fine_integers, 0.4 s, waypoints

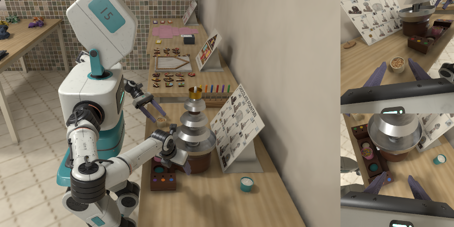R 386 -189 131, 25 43 -87, 86 -50 0, 80. L 294 335 53, 67 -54 -50, -63 -78 0, 80. Base. Camera 336 -1056 910, 1 86 -51, 100 -2 0
38607,-18945,13113,-24351,-13967,-6553,7964,29421,33511,5319,23254,-8272,13401,7956,0,0,0

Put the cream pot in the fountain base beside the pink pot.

38615,-18941,13110,-24350,-13964,-6552,7964,30376,32749,3684,23267,-8278,13391,7956,-6,-1,0
